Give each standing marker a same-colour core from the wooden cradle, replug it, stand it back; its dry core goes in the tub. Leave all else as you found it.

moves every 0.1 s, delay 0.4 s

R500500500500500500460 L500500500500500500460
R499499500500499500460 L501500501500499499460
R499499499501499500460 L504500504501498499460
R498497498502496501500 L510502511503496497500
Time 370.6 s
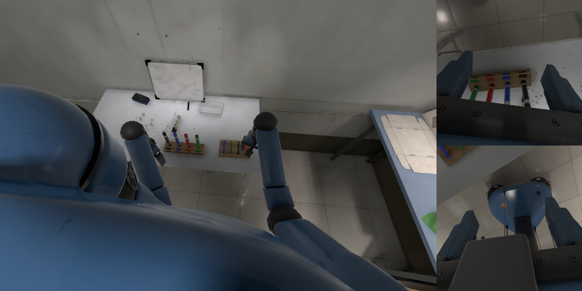C560 R540682341500600500591500459094e548642264 L425687337500600500409500541094e455652267

R496495497502493501500 L517504519504492493460
R494494497503491501500 L523504524504489490463
R493494496504490502500 L527503527504487488500
R493493495504489502460 L529502527504487488500
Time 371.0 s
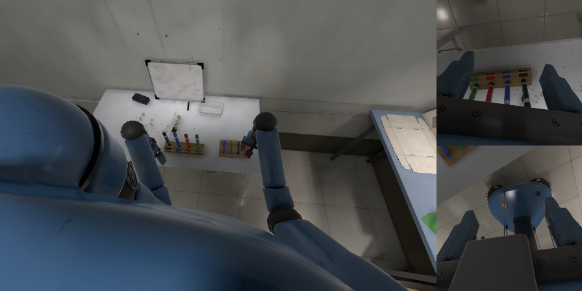C560 R540682341500600501592500460094e548642263 L426688338501600501408501539083e455652267

R493492496504488501469 L530501525503487487500
R493492495504489501500 L531499523502487486500
R493492495504489501500 L530498522501487486500
R493492495504489501500 L530497520499487486500
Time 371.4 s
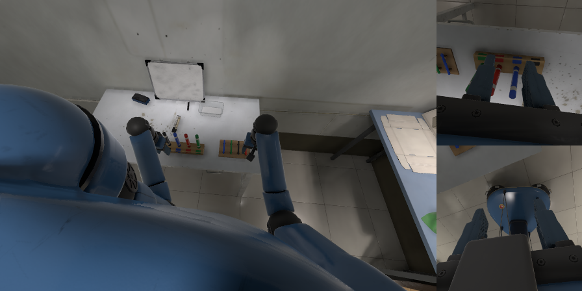C560 R537678339497600507597505476051e548644259 L439690351518598509403515521039e453652272

R493493495504489501500 L530496519498487486500
R493493495504489501500 L530495518497488486500
R493492495504489501500 L529494516496488486500
R493492495505489501500 L529492515496488486500
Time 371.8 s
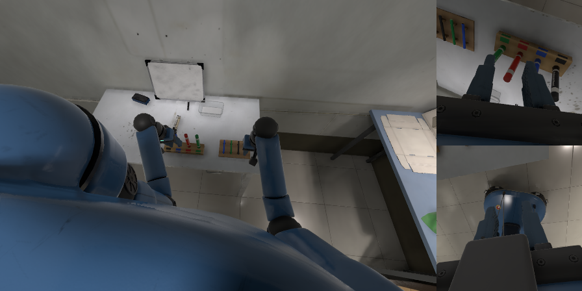C560 R534675337494599512599507492035e548645257 L450689359533593514406533504039e452652275

R493492494505489501500 L529492514495489486500
R493491494504489500500 L528491513494490486500
R493491494504489500500 L527491512493490486500
R493492494505489500500 L526491511493490487500
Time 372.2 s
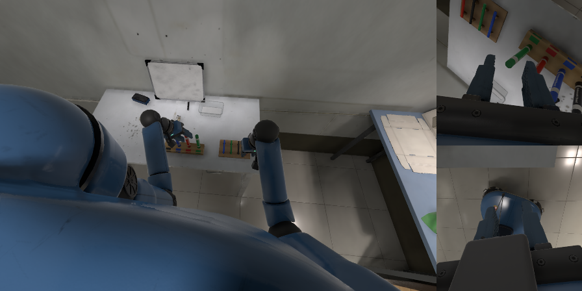C560 R531672335490598518599508511035e548647252 L465687367551585517417553482039e452651280

R494492494505489500500 L526489511492490487500
R494491494505489500500 L526488510491491486500
R494492494505489500500 L525488509491491486500
R494492494505490500500 L524488508490492487500
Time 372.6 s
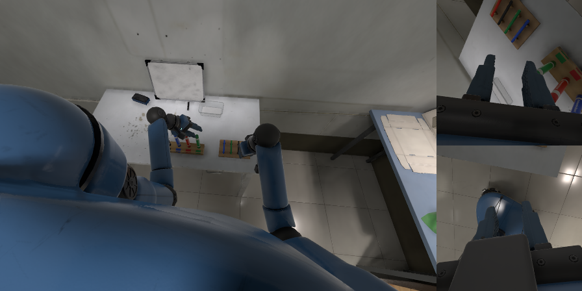C560 R527668332486596523596507529035e548648249 L478683373564575518434566464039e452650284

R493491494505490500500 L523488508489492487500
R494492494504491500500 L522487507489492487500
R496494495504492499500 L522487506489493488500
R497496497503495499500 L522486506488494488500
